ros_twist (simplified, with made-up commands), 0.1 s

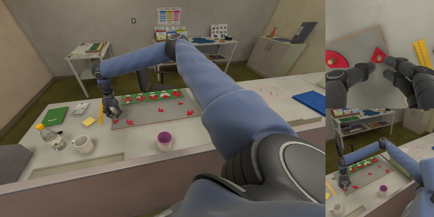R 857 -97 67, 4 5 -100, 70 71 7, 15, tips 0 -20 177, 15 18 178, -15 18 178. Base. Head -34 42. Camera 128 -51 711, 62 -41 -67, -55 -83 0

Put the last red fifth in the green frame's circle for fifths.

twist: {linear: {x: 0.002, y: 0.002, z: -0.036}, angular: {x: 0.00, y: 0.00, z: 0.00}}
gripper: {position: 0.016}
thumb: {thumb_x: 0.000, thumb_y: 0.000, thumb_z: 0.000}
index: {index_x: 0.000, index_y: 0.000, index_z: 0.000}
middle: {middle_x: 0.000, middle_y: 0.000, middle_z: 0.000}
cmd_vel: {linear: {x: 0.000, y: 0.000}, angular: {z: 0.00}}
head: {pan: 0.00, tilt: 0.00}
